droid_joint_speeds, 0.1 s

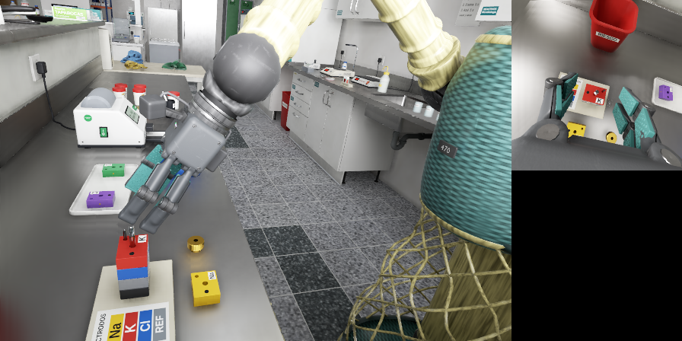R joints 128 -10 44 81 104 40 78, 865 257 173, 58 9 -81, 15 -99 0, 72. Torso joints 661. Camera 775 656 413, -15 -90 -42, -99 12 10

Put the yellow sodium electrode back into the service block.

[0.38, -0.09, -0.07, 0.56, -0.05, -0.20, 0.49, 0.36, 0.001]
